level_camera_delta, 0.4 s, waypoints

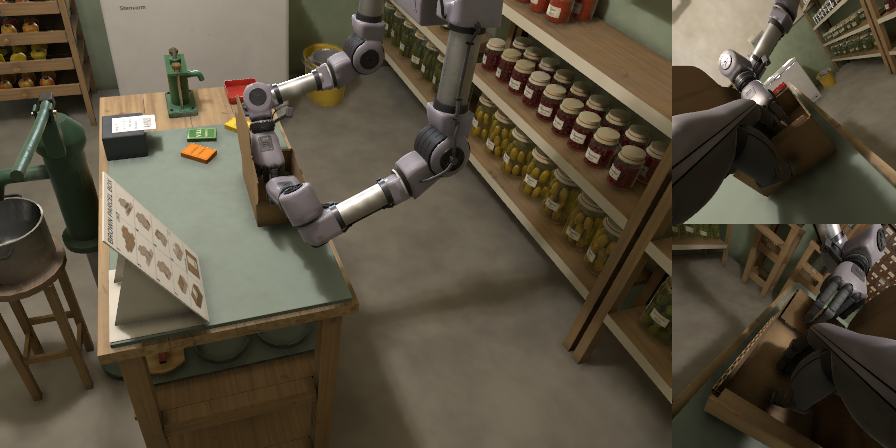R -107 898 1186, 2 100 3, 31 2 -95, 28, tips 16 24 124, 22 66 125, 5 68 124, -11 41 64, -27 38 58. L -67 870 1048, -13 94 32, 25 34 -90, 22, tips 15 -30 123, 22 -67 125, 5 -67 124, -12 -43 55, -28 -40 51. Base. Camera 1726, 4 66 75, 100 -6 0

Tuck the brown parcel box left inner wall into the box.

R504510504501500500503t499500500i500504501m500501501r500500499l500500500 L506523500500500496501t500502501i500501501m500501501r500502507l500502504 B500500500
